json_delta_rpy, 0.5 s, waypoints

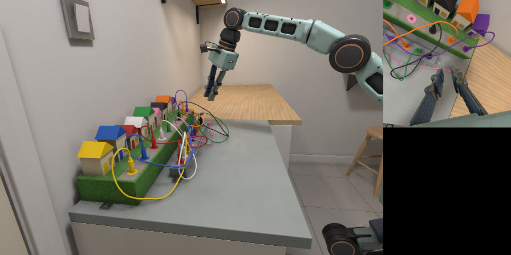R 681 -229 148, 36 -17 -92, 59 -72 37, 21. Base. Camera 559 659 303, 21 -93 -31, -98 -21 -5

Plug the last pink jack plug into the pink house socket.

{"arm": {"position": {"x": -26.4, "y": -5.2, "z": -32.6}, "rotation": {"roll": -17.0, "pitch": 19.3, "yaw": 17.2}}, "base": {"forward": 0.0, "left": -0.1, "turn_left": 0.0}}
